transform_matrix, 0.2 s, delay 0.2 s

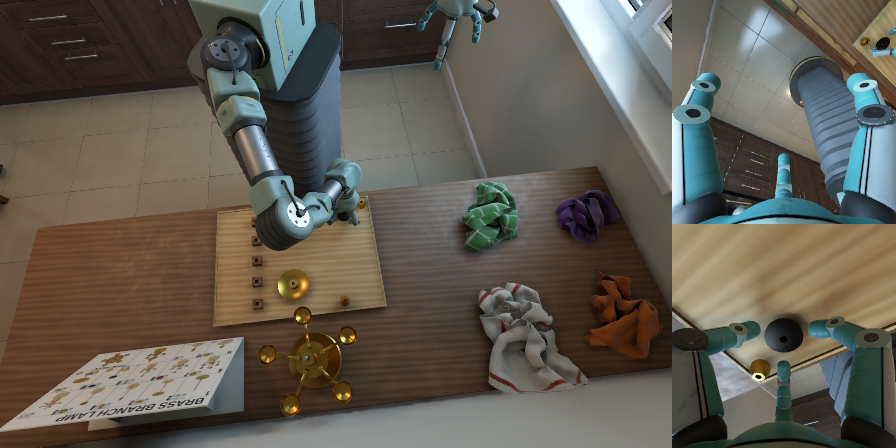R 327 -251 30, 0 0 -100, -81 58 0, 60, tips 0 -37 139, 33 19 140, -33 19 141. L 471 113 426, 0 0 -100, 0 -100 0, 142, tips 0 82 147, 71 -41 147, -71 -41 147. Base. Camera 481 -685 1010, -15 36 -92, 94 34 -2
right matrix: -0.585 -0.811 -0.003 0.327 -0.811 0.585 0.003 -0.251 0.000 0.004 -1.000 0.030; gripper: 0.060; thumb: 0.000 -0.037 0.139; index: 0.033 0.019 0.140; middle: -0.033 0.019 0.141
left matrix: 1.000 0.001 -0.002 0.471 0.001 -1.000 0.001 0.113 -0.002 -0.001 -1.000 0.426; gripper: 0.142; thumb: 0.000 0.082 0.147; index: 0.071 -0.041 0.147; middle: -0.071 -0.041 0.147
base: 0.000 0.000 0.000

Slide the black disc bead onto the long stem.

right matrix: -0.585 -0.811 -0.003 0.327 -0.811 0.585 0.003 -0.251 -0.001 0.004 -1.000 0.013; gripper: 0.052; thumb: 0.000 -0.035 0.139; index: 0.029 0.017 0.137; middle: -0.029 0.017 0.137
left matrix: 1.000 0.001 -0.001 0.471 0.001 -1.000 0.002 0.113 -0.001 -0.002 -1.000 0.426
